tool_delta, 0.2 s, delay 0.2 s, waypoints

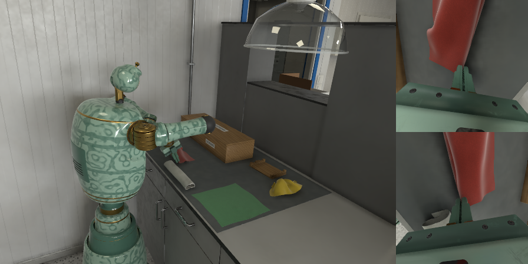R -88 723 1480, 37 91 20, 79 -42 44, 2. L -191 722 1672, 38 90 21, -78 43 -45, 2. Base. Camera 1644, 2 34 94, 100 -5 0

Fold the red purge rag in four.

R500498500501499500499 L499501500500500500498 B500500500
